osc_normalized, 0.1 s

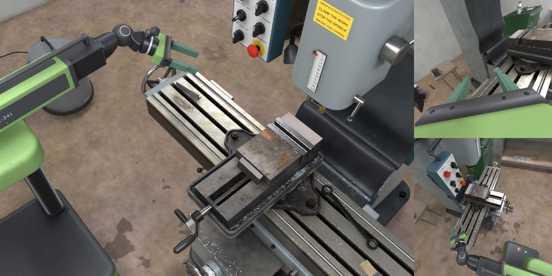R 154 783 1054, 60 67 -43, 75 -67 0, 70. Camera 995 102 2047, -45 40 -80, 65 76 1

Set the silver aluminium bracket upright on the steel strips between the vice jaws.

[-0.001, 0.000, -0.061, 0.000, 0.000, 0.000, -0.27]
